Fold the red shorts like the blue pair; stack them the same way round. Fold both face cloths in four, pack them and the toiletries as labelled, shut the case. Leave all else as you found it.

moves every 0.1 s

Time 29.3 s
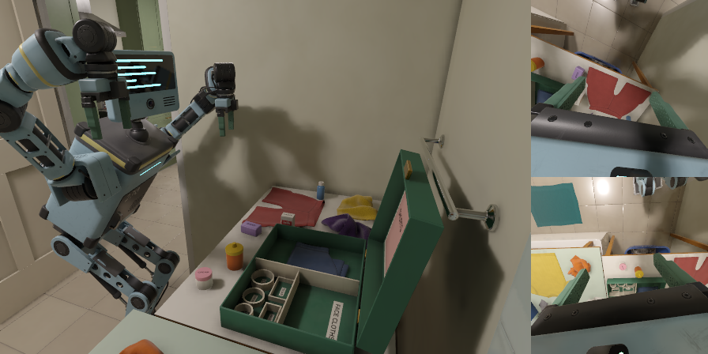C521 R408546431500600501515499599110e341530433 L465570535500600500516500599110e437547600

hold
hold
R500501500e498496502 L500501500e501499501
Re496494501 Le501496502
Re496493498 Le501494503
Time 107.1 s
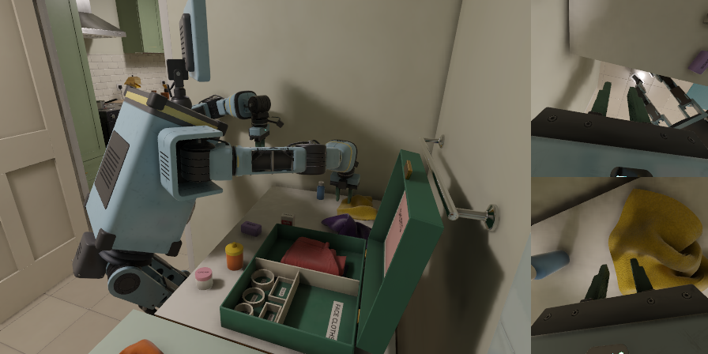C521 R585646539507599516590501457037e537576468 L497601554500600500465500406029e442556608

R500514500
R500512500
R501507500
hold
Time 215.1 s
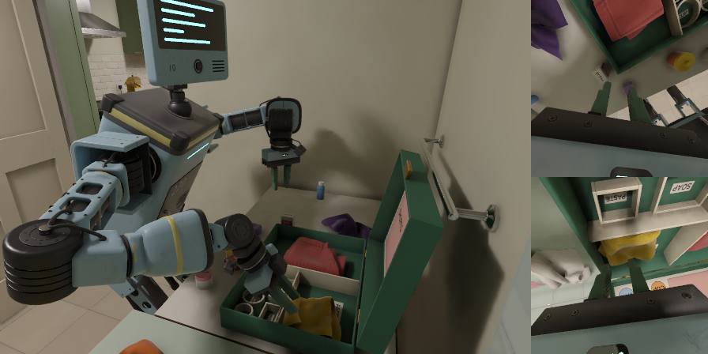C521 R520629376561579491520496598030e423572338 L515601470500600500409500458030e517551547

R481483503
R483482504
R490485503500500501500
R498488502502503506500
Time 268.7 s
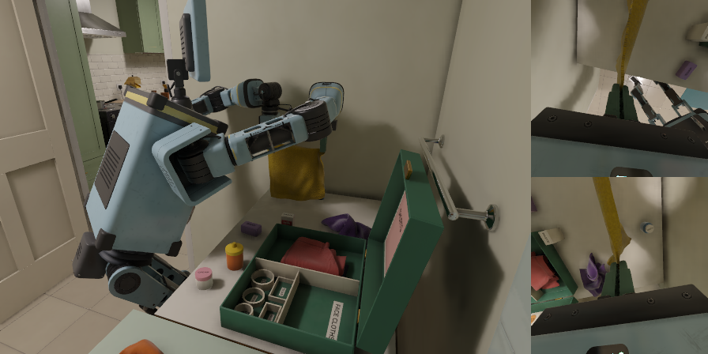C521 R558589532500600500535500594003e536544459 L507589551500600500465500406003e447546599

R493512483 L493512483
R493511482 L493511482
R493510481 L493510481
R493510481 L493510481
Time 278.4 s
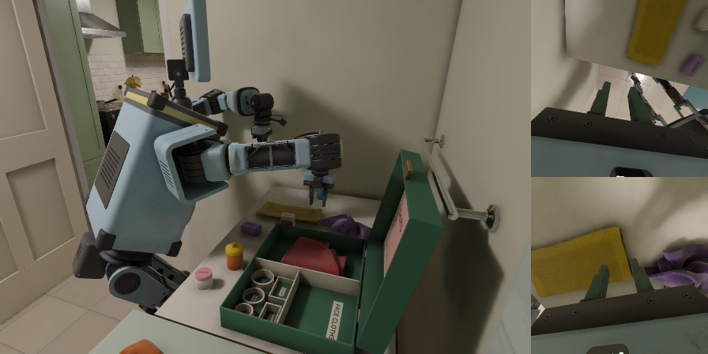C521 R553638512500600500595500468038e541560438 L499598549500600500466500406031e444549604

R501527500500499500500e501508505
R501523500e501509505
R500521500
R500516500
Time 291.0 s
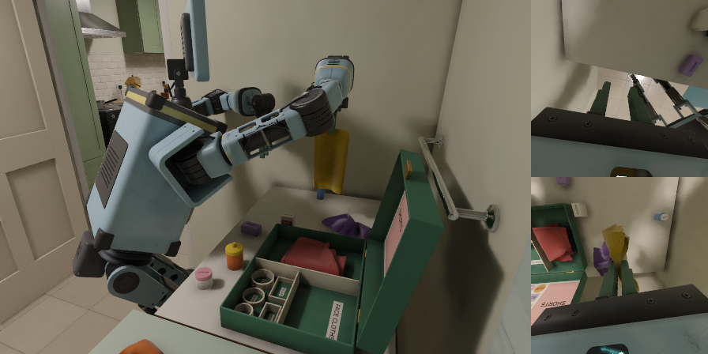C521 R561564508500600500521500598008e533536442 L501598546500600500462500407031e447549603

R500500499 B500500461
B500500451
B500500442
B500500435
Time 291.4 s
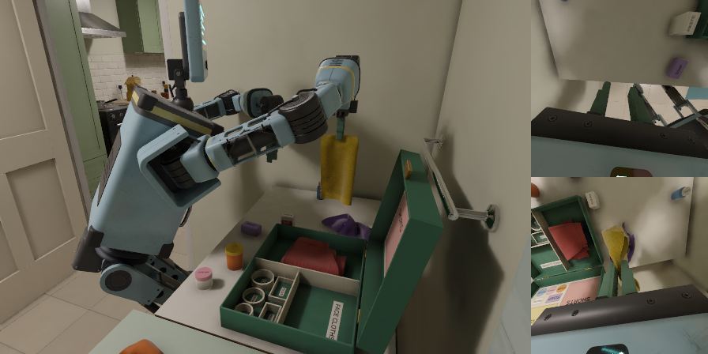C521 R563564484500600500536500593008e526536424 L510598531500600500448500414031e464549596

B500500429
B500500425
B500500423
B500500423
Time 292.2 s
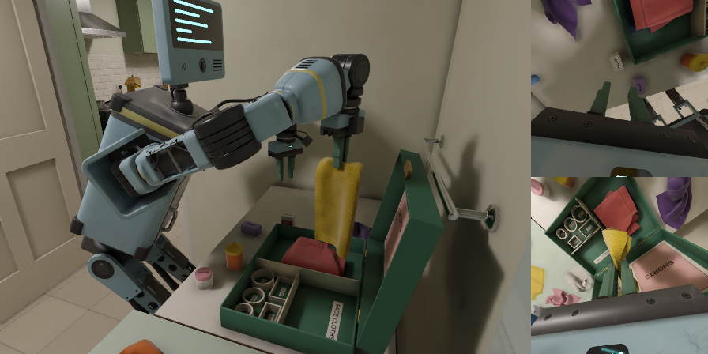C521 R546564416500600500573500568008e487536379 L519598482500600500416500446031e506549561

B500501446
B500501455
B501500465
B501500476
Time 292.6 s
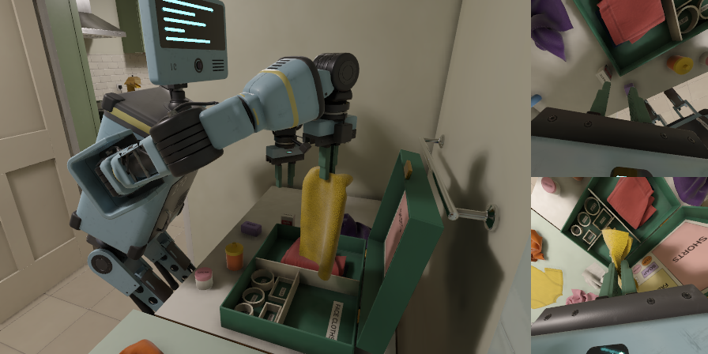C521 R536564400500600500581500558008e471536369 L518598468500600500410500457031e516549546

B500500487
hold
hold
hold
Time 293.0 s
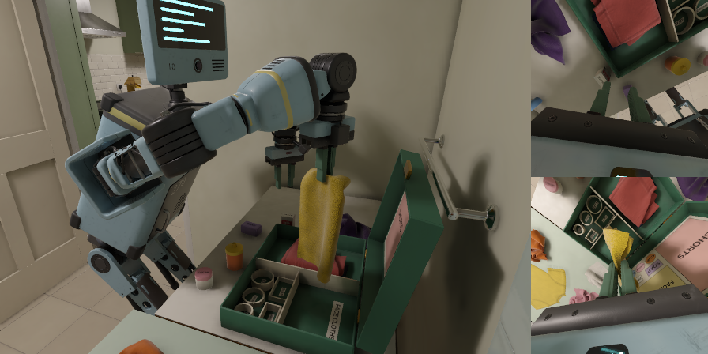C521 R535564398500600500582500557008e468536368 L517598467500600500409500458031e517549544

hold
hold
hold
hold
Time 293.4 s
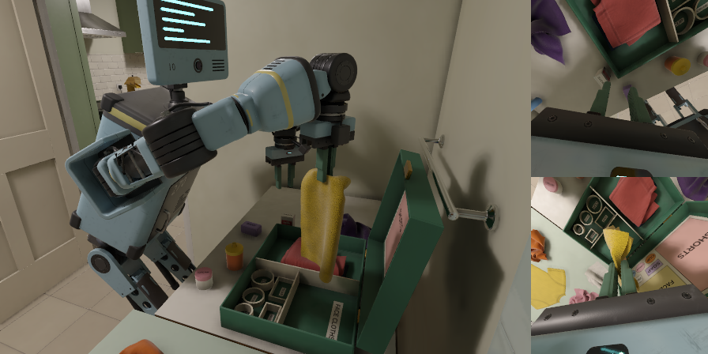C521 R535564398500600500582500557008e468536368 L517598467500600500409500458031e517549544

hold
hold
R502502500500495500500
R504504500500489500500
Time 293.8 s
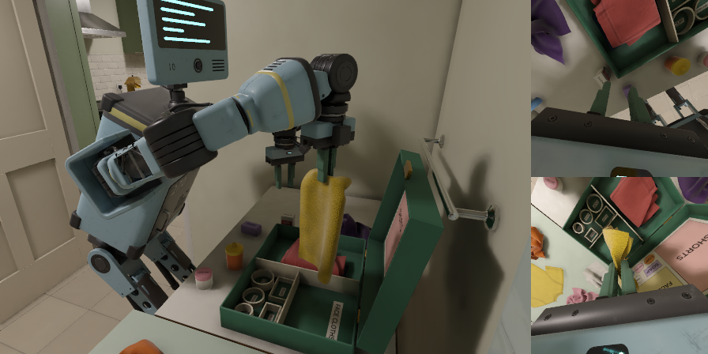C521 R536565398500600500579500562008e468536368 L517598466500600500409500458031e517549544

R506505501500487500500
R506505501500487500500
R505505501500486500500
R505505500500486500500
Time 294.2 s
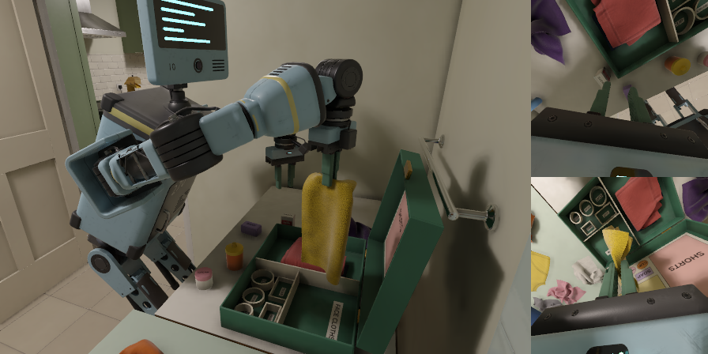C521 R538567398500600500564500577008e470538369 L517598467500600500409500458031e517549544

R505504500500487499500
R506505501500487499500
R506505501499486500500
R505505501499486500500
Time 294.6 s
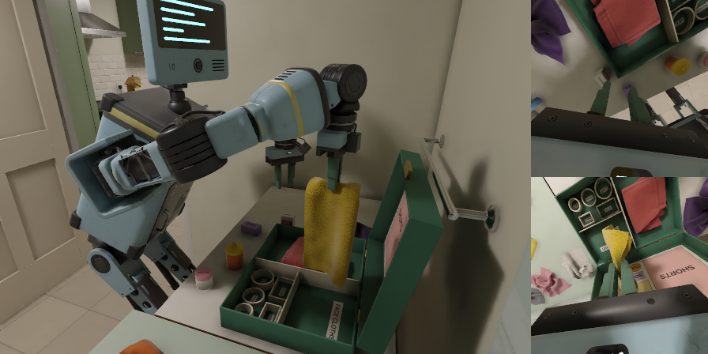C521 R541569398500600500547500588008e472539370 L517598466500600500409500458031e517549544

R505504500500487500500
R505504500500488500500
R503503500500492500500
hold
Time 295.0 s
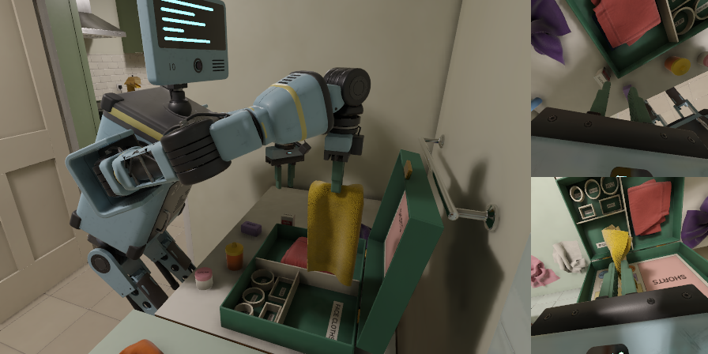C521 R542571398500600500534500594008e474540371 L517598466500600500409500458031e517549544

hold
hold
hold
hold
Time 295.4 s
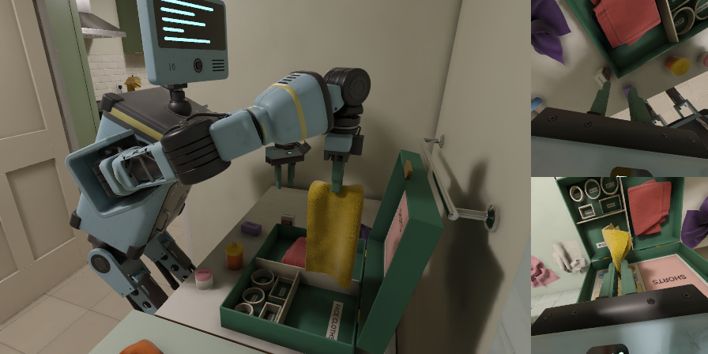C521 R542571398500600500534500594008e474540371 L517598466500600500409500458031e517549544

hold
hold
hold
hold
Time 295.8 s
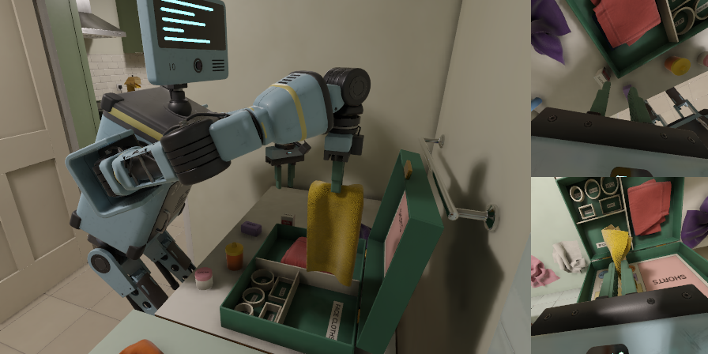C521 R542571398500600500535500594008e474540371 L517598466500600500409500458031e517549544

hold
hold
hold
hold
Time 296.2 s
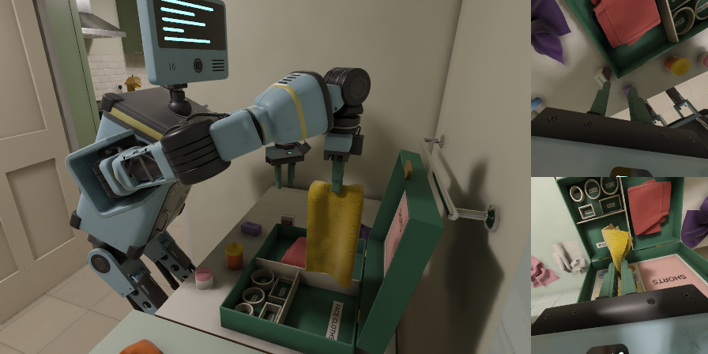C521 R542571398500600500535500594008e474540371 L517598466500600500409500458031e517549544

hold
hold
hold
hold
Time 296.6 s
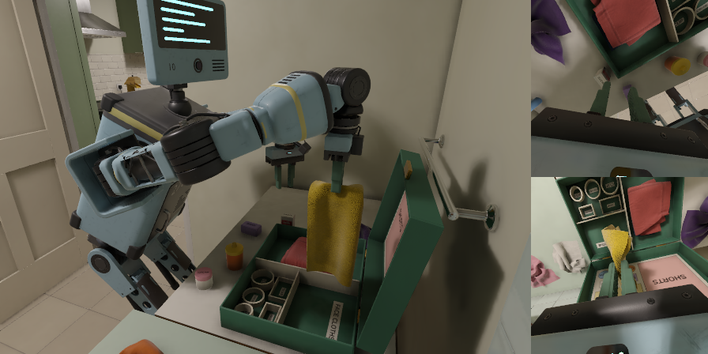C521 R542571398500600500535500594008e474540371 L517598466500600500409500458031e517549544

hold
hold
hold
hold
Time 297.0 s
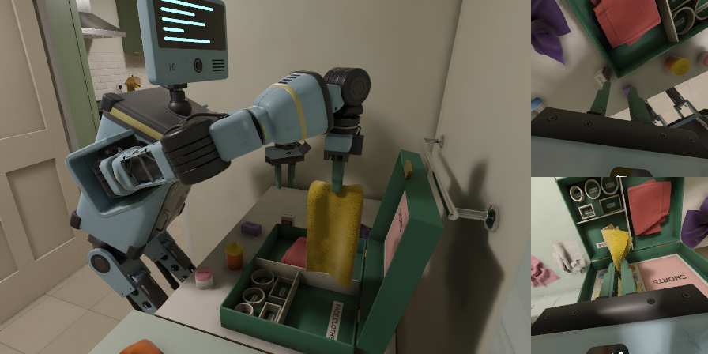C521 R542571398500600500535500594008e474540371 L517598466500600500409500458031e517549544

hold
hold
hold
hold
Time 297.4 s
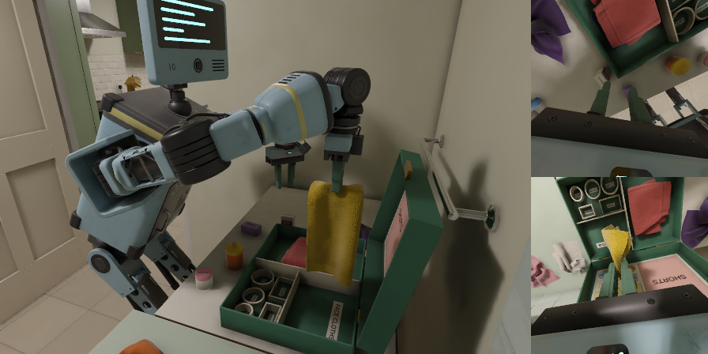C521 R542571398500600500535500594008e474540371 L517598466500600500409500458031e517549544

hold
hold
hold
hold
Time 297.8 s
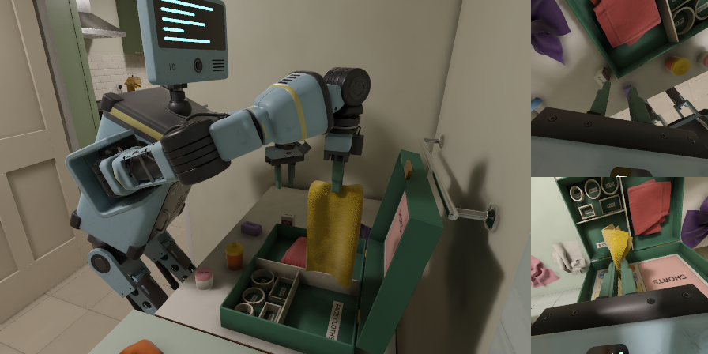C521 R542571398500600500535500594008e474540371 L517598466500600500409500458031e517549544

hold
hold
hold
hold
R501513507
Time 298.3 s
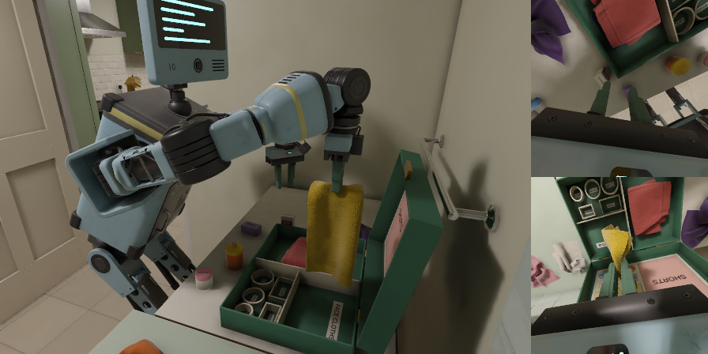C521 R542571399500600500535500594008e474540371 L517598466500600500409500458031e517549544

R502526513
R501530512e501511496
R500526508e500508496
R499524502
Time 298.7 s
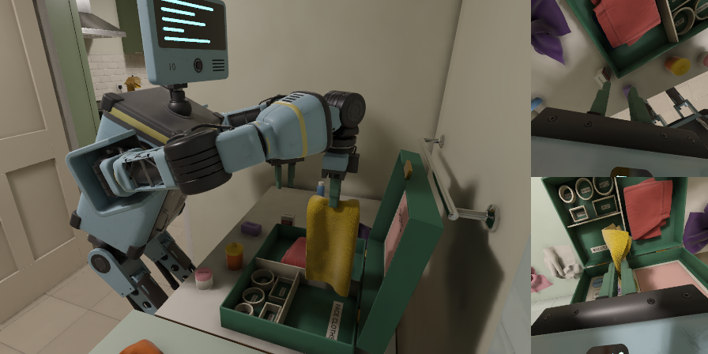C521 R543583403500600500534500594008e474545370 L517598466500600500409500458031e517549544

R499523498
R499520495
R498518494
R496514491
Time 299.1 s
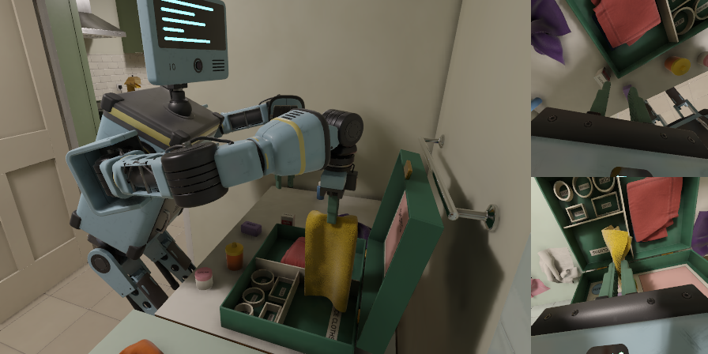C521 R542592401500600500534500594008e473549367 L517598466500600500409500458031e517549544

R495511489
R495509486
R494508484
R493509483
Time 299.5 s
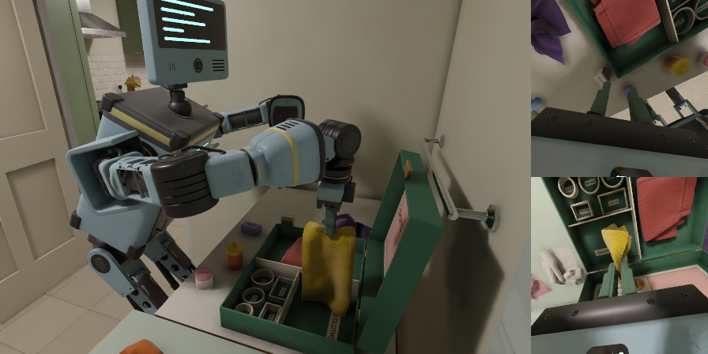C521 R540596395500600500534500594008e470552363 L517598466500600500409500458031e517549544

R493510484
R494512485
R495514485
R495517486
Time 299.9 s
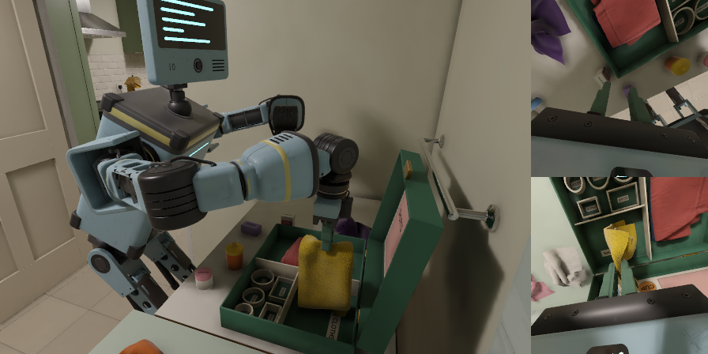C521 R537602388500600500534500594008e466555358 L517598467500600500409500458031e517549544

R495518486
R495518487
R495517488e492506493
R496516489e492503494
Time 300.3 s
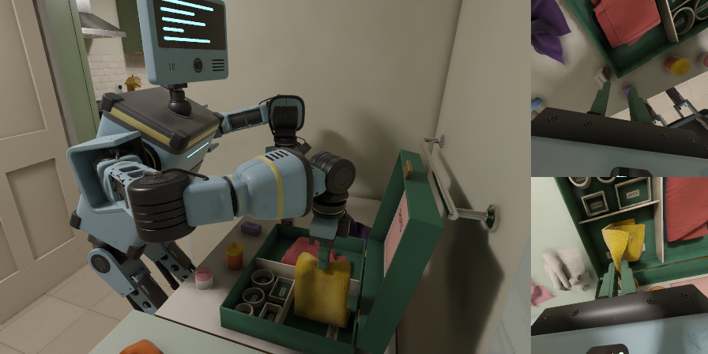C521 R535610382500600500534500594008e462558355 L517598466500600500409500458031e517549544

R496516489
R496515490
R496514491
R497514491
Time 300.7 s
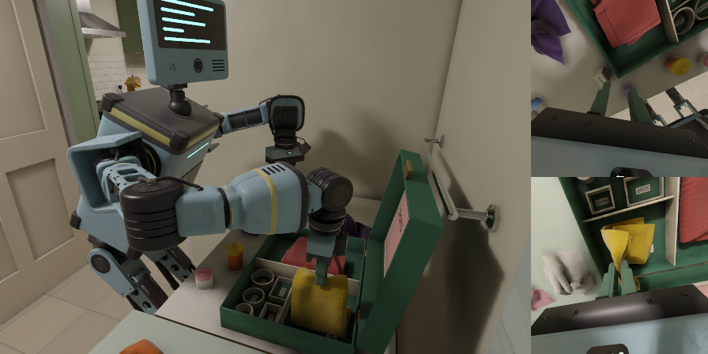C521 R533616378500600500534500594008e460561353 L517598466500600500409500458031e517549544

R497513492
R497513492
R497511493
R499507496
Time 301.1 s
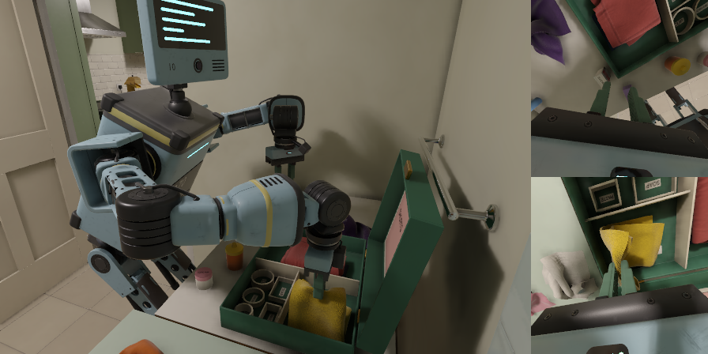C521 R532622374500600500534500594008e458563351 L517598466500600500409500458031e517549544

hold
hold
hold
R501486502
R501473504
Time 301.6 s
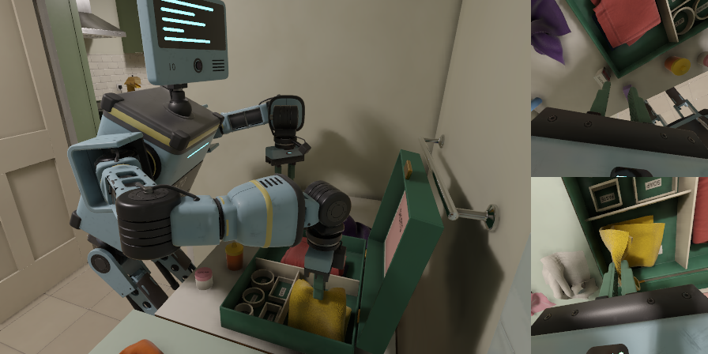C521 R532620375500600500534500594008e458563351 L517598466500600500409500458031e517549544

R502470506
R502474507
R502478506
R502481506
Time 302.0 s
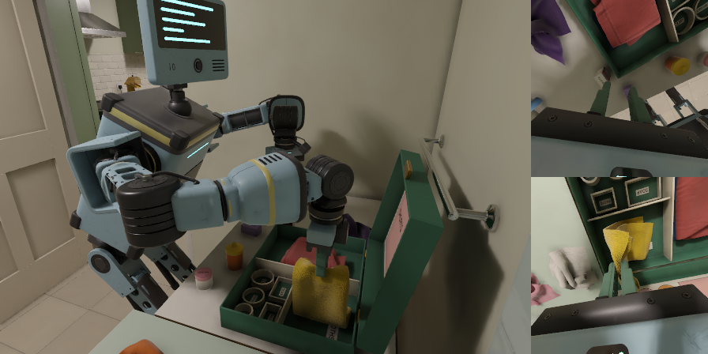C521 R533608377500600500534500594008e459558353 L517598467500600500409500458031e517549544

R503483507
R503484508
R503487508
R503491507
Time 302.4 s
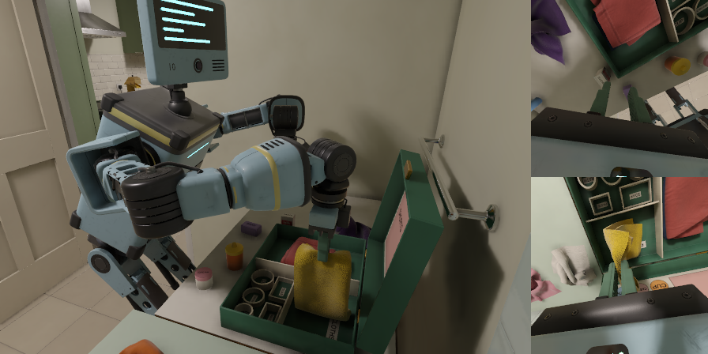C521 R534601381500600500534500594008e461556355 L517598467500600500409500458031e517549544

R502495504e502494503
hold
hold
hold
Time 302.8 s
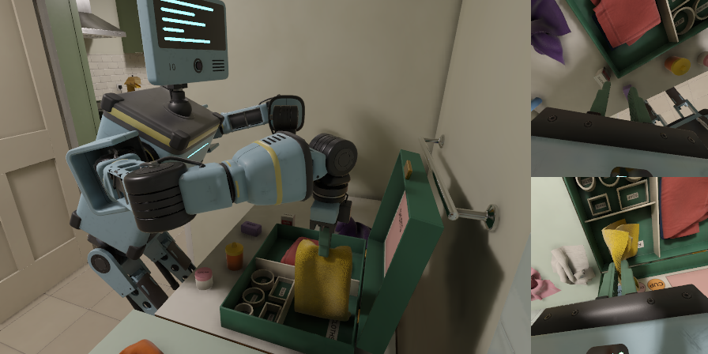C521 R535600382500600500534500594008e462554355 L517598466500600500409500458031e517549544

hold
hold
hold
hold
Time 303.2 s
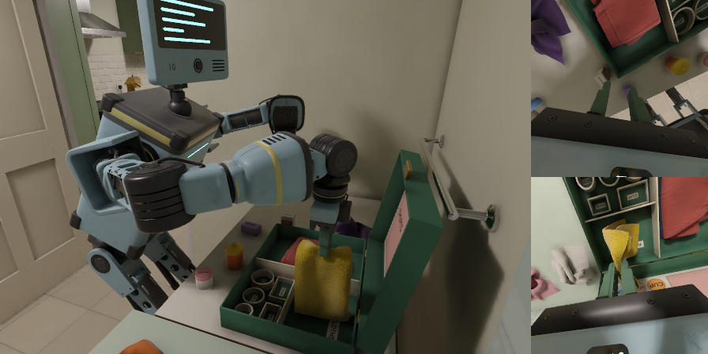C521 R535600382500600500534500594008e462554355 L517598466500600500409500458031e517549544

hold
hold
hold
hold
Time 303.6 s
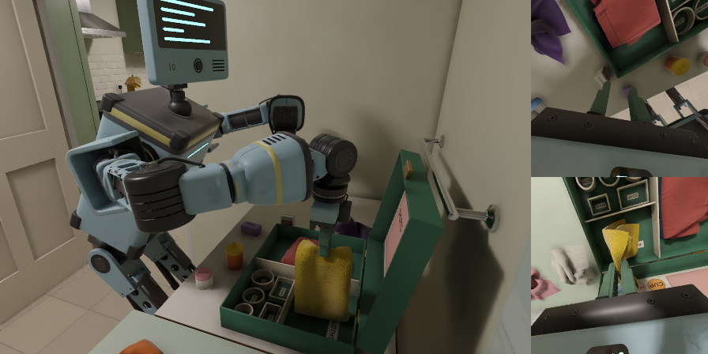C521 R535600382500600500534500594008e462554355 L517598466500600500409500458031e517549544

hold
hold
R501486504
R501473507
R502472509
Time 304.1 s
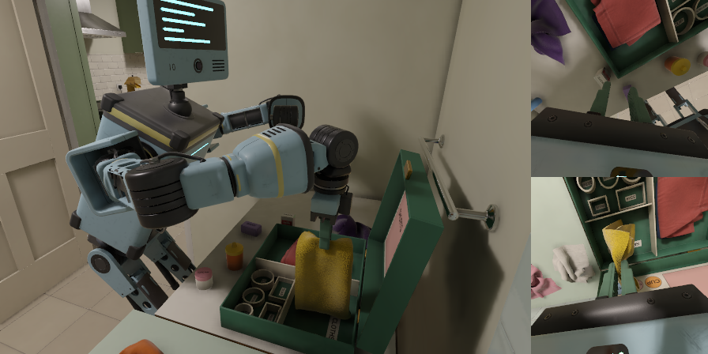C521 R535594383500600500534500594008e463552356 L517598466500600500409500458031e517549544

R503480510
R504488512
R506494514
R507497518
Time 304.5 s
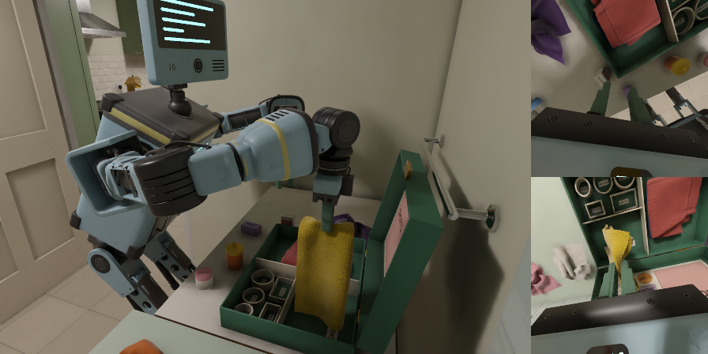C521 R537588388500600500534500594008e466549360 L517598466500600500409500458031e517549544

R508498522
R509498523
R509498523
R508499521
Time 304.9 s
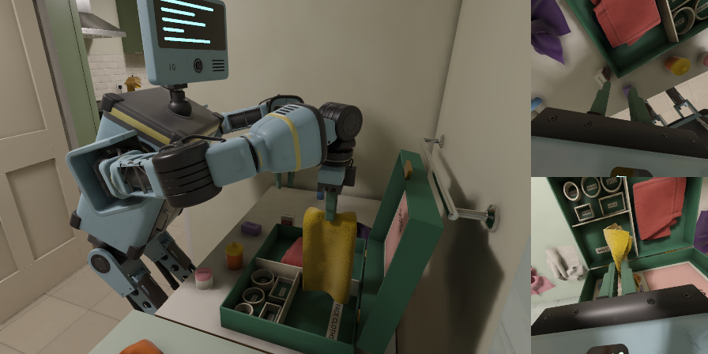C521 R540587398500600500534500594008e472548365 L517598467500600500409500458031e517549544

R507500519e508495511
R505499515
R504499510
R502501505
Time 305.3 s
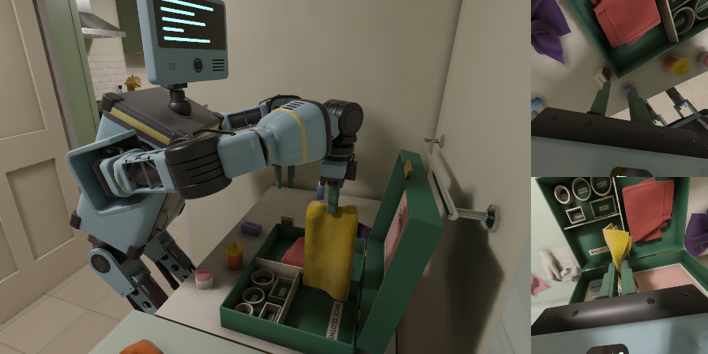C521 R543587405500600500534500594008e475546370 L517598467500600500409500458031e517549544

R501501502
R501501501
hold
R500502500
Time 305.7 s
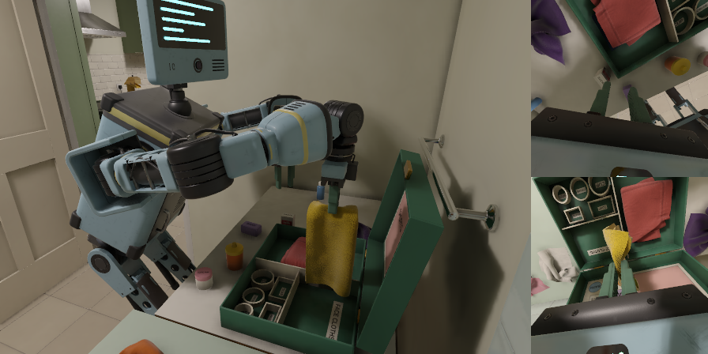C521 R543587406500600500534500594008e475547370 L517598466500600500409500458031e517549544

R500504500
R499507499
R499509498
R499512497
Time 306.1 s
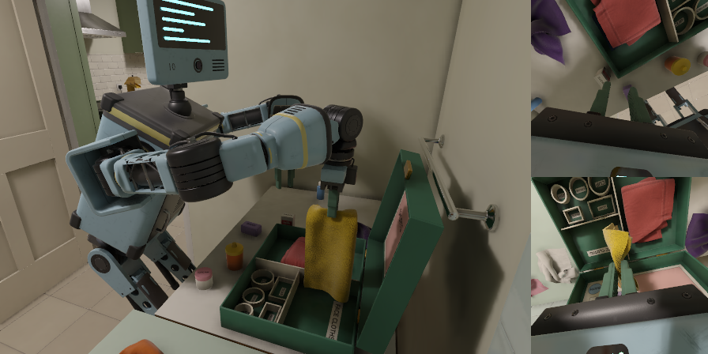C521 R543590405500600500534500594008e475548369 L517598466500600500409500458031e517549544

R498513496
R497512493501500499500
R496510489502500499500
R494508484502500499500
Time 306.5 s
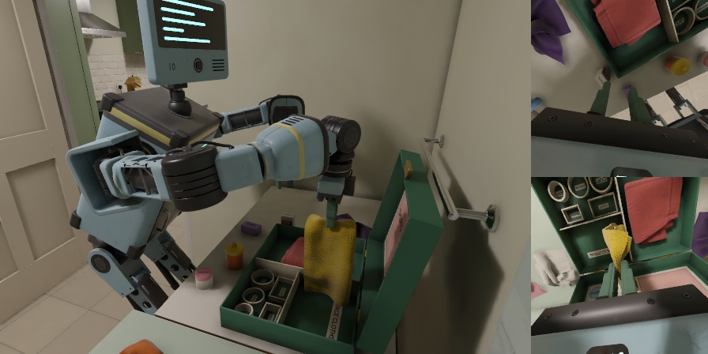C521 R542595402501600501535499594008e473551366 L517598467500600500409500458031e517549544

R493507481502500499500
R492508480502500499500
R492510480503499499500
R492511480505499499500
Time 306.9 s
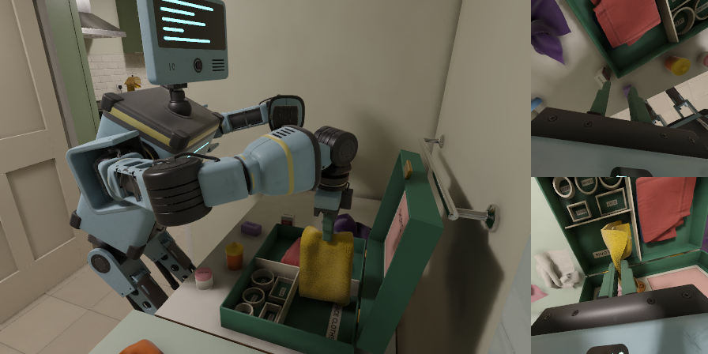C521 R539599393502600505534495594008e467554359 L517598467500600500409500458031e517549544

R493512481507500498500
R493514481508500497500
R493515480508500497500
R492516480508500497500
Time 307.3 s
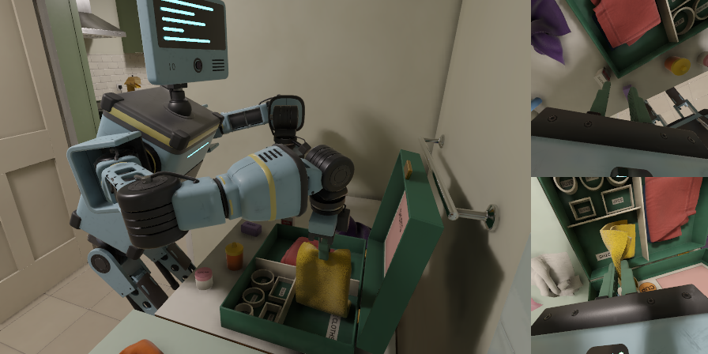C521 R535605385505599516534483593007e459560352 L517598466500600500409500458031e517549544

R492516480508500497500
R492516480508500496500
R493515480509501496500
R493515480510500496500e479508490
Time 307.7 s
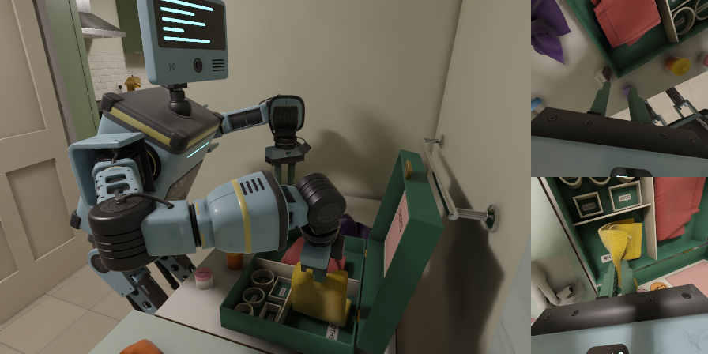C521 R532612376511595528533470589007e450565346 L517598466500600500409500458031e517549544

R493515479510500496500
R493514480510500496500
R493513482510500496500
R494513484508500497500
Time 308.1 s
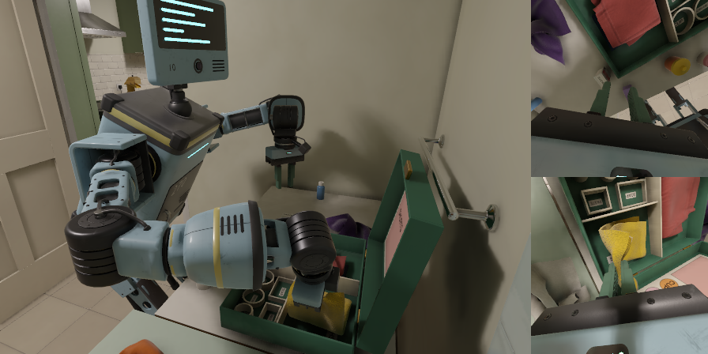C521 R529619367516589543530454584007e442569343 L517598466500600500409500458031e517549544

R495511485507500497500
R495510486506500497500
R495510486506501498500
R495509487506500498500
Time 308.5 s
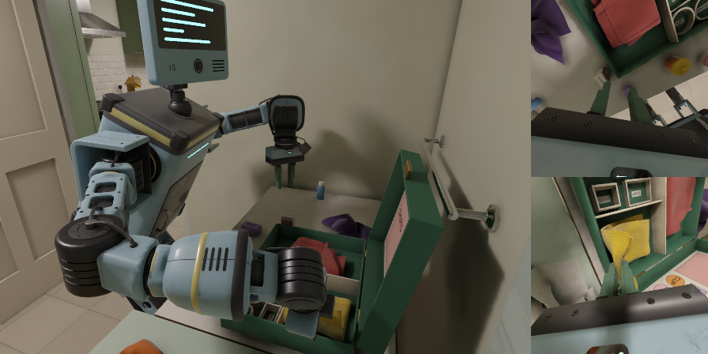C521 R527624361519584552529445578007e439573342 L517598466500600500409500458031e517549544

R496507489506500497500
R498505493506500497500e498514500
R498504493505500498500e499524502
R497504493504500499500e499522502
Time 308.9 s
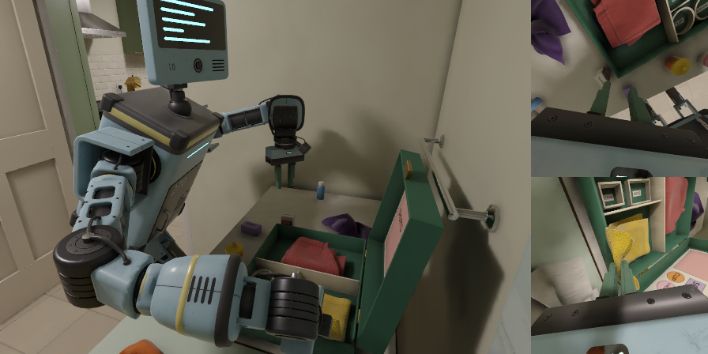C521 R525626357522578559526437573007e438579342 L517598467500600500409500458031e517549544

Re499511501
hold
hold
R500500500
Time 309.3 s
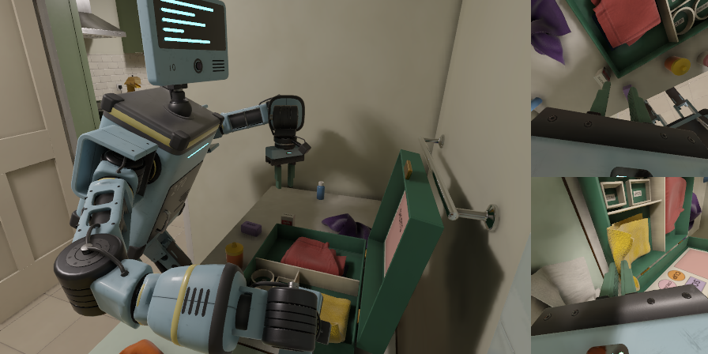C521 R525627356522577560526436572007e437582342 L517598467500600500409500458031e517549544

R499501498
R498502494e500506501
R497502492500501501500e501510502
R497503491e501511503
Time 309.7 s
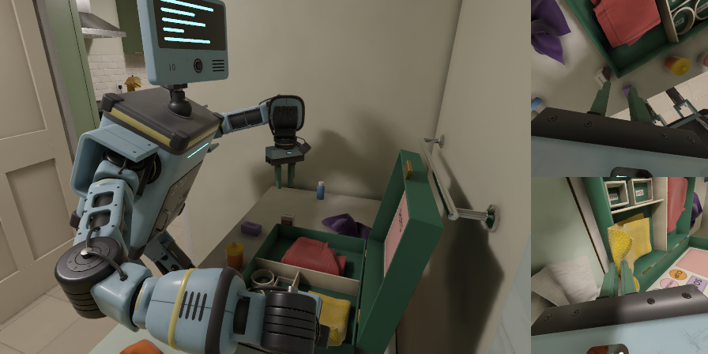C521 R524627354522577560527436572007e437584343 L517598466500600500409500458031e517549544

R497502491e501511503
R497503491500501501500e501512503
R497503491e502513504
R497503491e503514505
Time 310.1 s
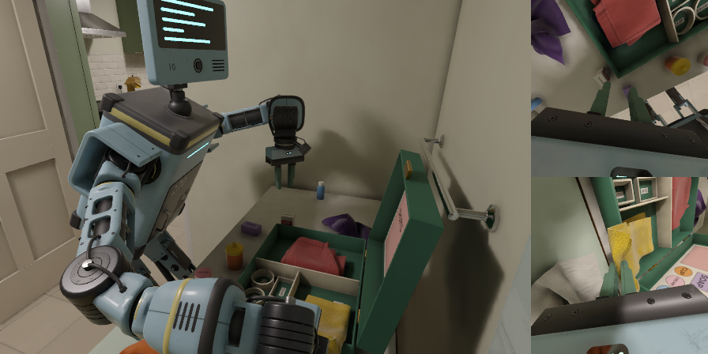C521 R523629350522577560529436571007e438589344 L517598467500600500409500458031e517549544

R497502493e503511504
hold
R500500500500501500500
hold
